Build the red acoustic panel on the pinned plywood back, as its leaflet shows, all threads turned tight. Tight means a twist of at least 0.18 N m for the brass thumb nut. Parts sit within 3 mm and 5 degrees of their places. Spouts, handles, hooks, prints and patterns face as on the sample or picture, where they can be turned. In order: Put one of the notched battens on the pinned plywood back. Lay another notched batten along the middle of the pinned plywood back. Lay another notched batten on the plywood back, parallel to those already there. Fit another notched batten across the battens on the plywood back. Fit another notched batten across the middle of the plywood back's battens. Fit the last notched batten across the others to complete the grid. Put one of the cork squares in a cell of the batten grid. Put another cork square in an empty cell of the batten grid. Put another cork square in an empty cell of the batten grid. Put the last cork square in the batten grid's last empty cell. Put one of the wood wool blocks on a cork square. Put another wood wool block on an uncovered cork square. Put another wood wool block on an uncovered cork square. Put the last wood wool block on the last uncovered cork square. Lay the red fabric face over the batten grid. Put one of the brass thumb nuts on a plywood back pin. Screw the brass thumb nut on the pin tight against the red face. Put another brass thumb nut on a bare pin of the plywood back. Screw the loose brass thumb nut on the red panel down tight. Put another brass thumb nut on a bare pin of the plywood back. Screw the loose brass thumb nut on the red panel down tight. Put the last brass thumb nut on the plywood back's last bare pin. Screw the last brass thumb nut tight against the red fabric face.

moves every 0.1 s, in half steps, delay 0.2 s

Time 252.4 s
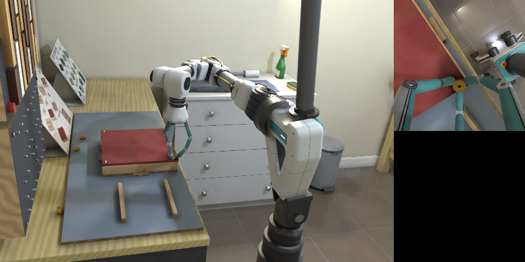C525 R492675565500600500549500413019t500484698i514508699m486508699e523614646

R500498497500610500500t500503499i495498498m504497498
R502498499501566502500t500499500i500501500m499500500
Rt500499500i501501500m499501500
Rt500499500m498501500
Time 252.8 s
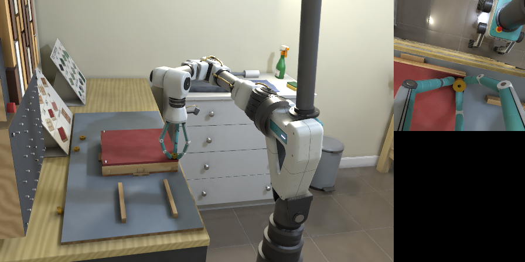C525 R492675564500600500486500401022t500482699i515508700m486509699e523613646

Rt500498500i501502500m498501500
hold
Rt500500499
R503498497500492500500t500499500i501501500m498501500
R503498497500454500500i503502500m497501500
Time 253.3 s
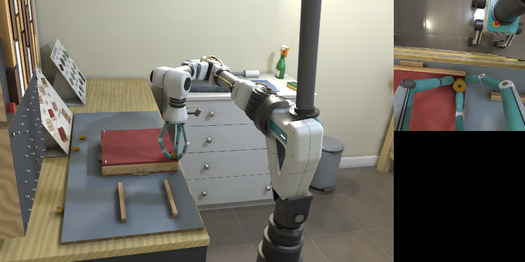C525 R492676565500600500481500402027t500480699i517510700m483510699e523613646

R503498497500410500500t500497501
R502496499500374500500
R502496499500356500500
R502496499500348500500
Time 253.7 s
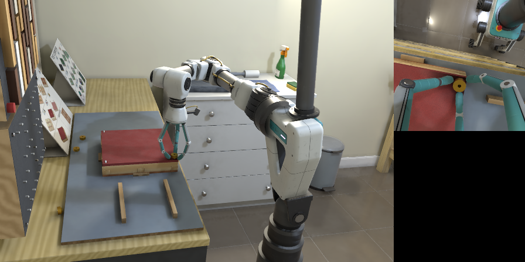C525 R492676564500600500508500400032t500478699i520512700m480511700e523613646

R503498497500346500500e507500505
R503498497500344500500
R502498499500344500500
R502498499500344500500
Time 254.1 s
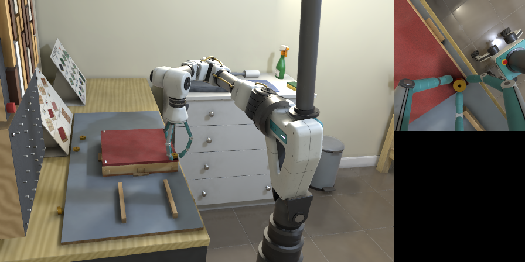C525 R492675564500600500576500435033t500478699i520512700m480511700e524614646

R502498499500344500500
R503498497500344500500
R503496497500344500500e505498503
R503496497500344500500
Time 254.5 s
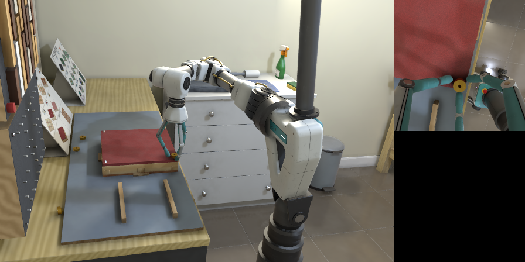C525 R492676565500600500599500512033t500478699i520512700m480511700e523614646

R502496499498344501500
R502498499498344501500
R502498499498344501500
R503498497500344500500
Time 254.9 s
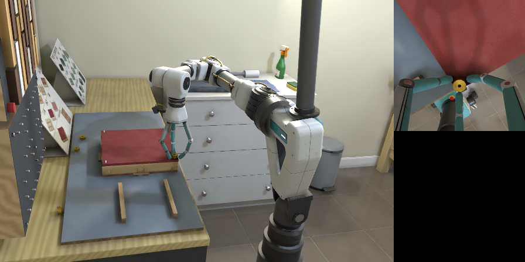C525 R492675564501600500558500581033t500478699i520512700m480511700e523614646

R503498497500344500500
R503498497500344500500
R502498499500344500500
R502498499500344500500
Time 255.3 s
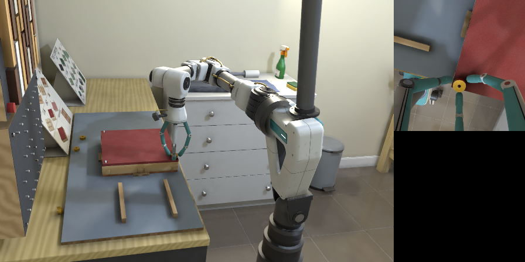C525 R492675564501600500480500598033t500478699i520512700m480511700e523614646

R503498497500344500500
R503498497500344500500
R504498499500344500500
R504498499500344500500
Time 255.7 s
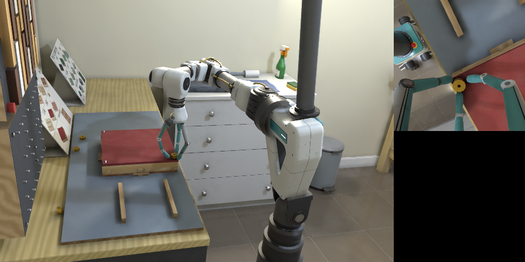C525 R492675564501600500414500551033t500478699i520512700m480511700e523615646

R502496499500344500500
R502496499500344500500
R502496499500352500500
R503498497500390500500
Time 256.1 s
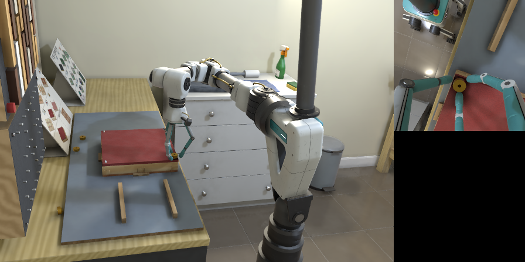C525 R492675565500600500404500472033t500478699i520512700m480511700e523616646

R503498497500434500500
hold
hold
hold
